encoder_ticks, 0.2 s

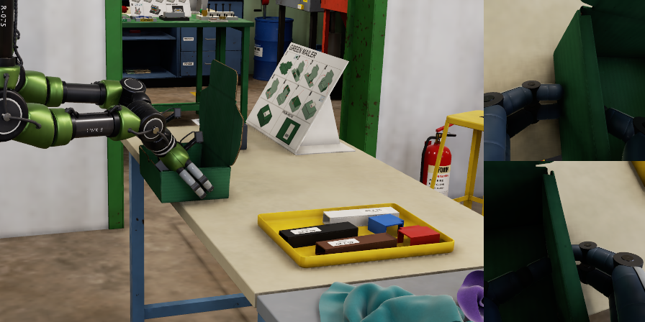R joints -21 -13 99 14 -43 94, 505 -109 817, 62 -28 -73, -15 -96 23, 3, tips 0 -19 127, 12 1 131, -12 1 131. L joints 11 -7 90 65 -81 50, 505 143 819, 51 -33 -79, -19 -94 27, 7, tips 0 15 129, 12 -9 129, -12 -9 128. Torso joints 688. Base. Camera -15 -1802 1384, 32 91 -26, 94 -33 3
1808,1903,3176,2211,1554,3117,3,0,-19,127,12,1,131,-12,1,131,2171,1969,3077,2786,1126,2613,7,0,15,129,12,-9,129,-12,-9,128,688,0,0,2048

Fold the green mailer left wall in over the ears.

1807,1903,3174,2210,1556,3116,0,0,-8,121,12,-9,124,-12,-10,123,2172,1968,3081,2788,1123,2614,0,0,5,123,12,-1,125,-12,-3,126,688,0,0,2048
